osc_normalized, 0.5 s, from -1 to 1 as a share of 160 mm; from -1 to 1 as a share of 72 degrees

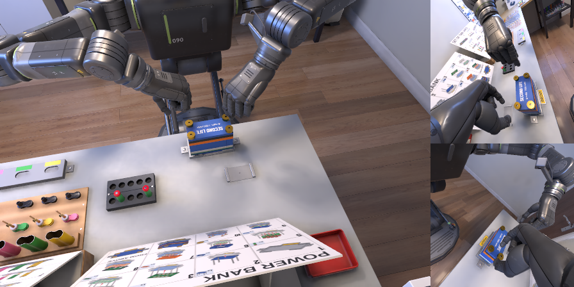R 419 -78 167, 0 0 -100, -11 99 0, 16, tips 15 25 125, 15 69 125, 6 44 74, -10 40 67, -21 39 60. L 460 75 167, 0 0 -100, -44 90 0, 16, tips 15 -25 124, 15 -68 126, 6 -44 75, -10 -40 66, -21 -39 60. Base. Camera 899 -52 669, -57 8 -82, 19 98 -3

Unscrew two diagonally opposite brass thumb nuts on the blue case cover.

[-0.016, 0.078, -0.117, -0.005, -0.001, -0.543, 0.68, 0.000, 0.000, 0.000, 0.001, -0.008, 0.000, 0.000, 0.000, 0.000, 0.000, 0.000, 0.000, 0.000, 0.000, 0.000, -0.009, -0.071, -0.112, 0.005, -0.003, -0.542, 0.66, 0.000, 0.000, 0.000, 0.000, 0.000, 0.000, 0.000, 0.000, 0.000, 0.000, 0.000, 0.000, 0.000, 0.000, 0.000, 0.000, 0.000, 0.000]
